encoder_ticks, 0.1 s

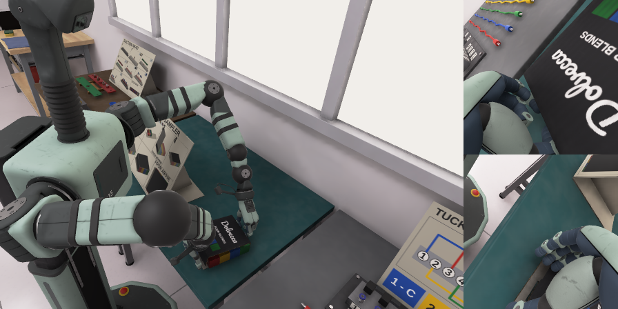R joints 115 7 39 115 11 -13 -115, 338 -3 896, 17 -9 -98, -58 79 -17, 59, tips 13 4 104, 18 75 106, 3 74 105, -10 75 102. L joints 105 42 39 104 9 -6 -79, 471 139 881, -13 -11 -98, -61 79 0, 9, tips 14 -24 90, 15 -55 92, 5 -36 62, -8 -34 56. Torso joints 790. Base. Camera 485 -536 1689, -8 81 -59, 99 14 6
3353,2126,2489,3356,2175,1898,739,59,13,4,104,18,75,106,3,74,105,-10,75,102,3239,2525,2488,3227,2153,1979,1149,9,14,-24,90,15,-55,92,5,-36,62,-8,-34,56,790,0,0,2048

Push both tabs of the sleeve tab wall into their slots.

3366,2130,2494,3366,2177,1894,746,59,13,3,104,18,75,106,3,75,105,-11,74,102,3240,2525,2488,3229,2153,1981,1150,9,15,-24,91,15,-55,92,5,-37,63,-9,-34,56,790,0,0,2048
